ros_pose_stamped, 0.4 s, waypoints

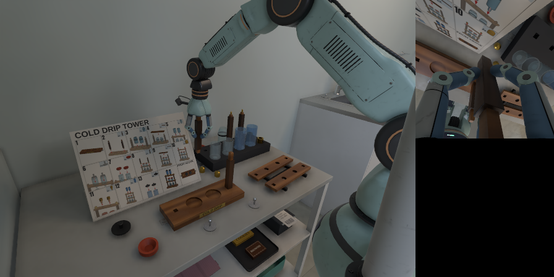R 581 110 210, 7 -1 -100, 1 -100 1, 18, tips 0 -16 145, 17 8 146, -15 7 146. Base. Camera -101 548 568, 74 -52 -42, -57 -82 3
pose: {position: {x: 0.5812, y: 0.1102, z: 0.2097}, orientation: {x: 0.999, y: 0.005, z: 0.034, w: 0.005}}
gripper: {position: 0.0184}
thumb: {thumb_x: 0.0000, thumb_y: -0.0156, thumb_z: 0.1453}
index: {index_x: 0.0173, index_y: 0.0083, index_z: 0.1460}
middle: {middle_x: -0.0151, middle_y: 0.0074, middle_z: 0.1463}
base: {forward: 0.0000, left: 0.0000, turn_left: 0.000}

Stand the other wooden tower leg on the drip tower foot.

pose: {position: {x: 0.4907, y: 0.2165, z: 0.1733}, orientation: {x: 1.000, y: 0.005, z: 0.029, w: 0.001}}
gripper: {position: 0.0040}
thumb: {thumb_x: 0.0000, thumb_y: -0.0048, thumb_z: 0.1401}
index: {index_x: -0.0005, index_y: 0.0002, index_z: 0.1371}
middle: {middle_x: 0.0037, middle_y: 0.0000, middle_z: 0.1363}
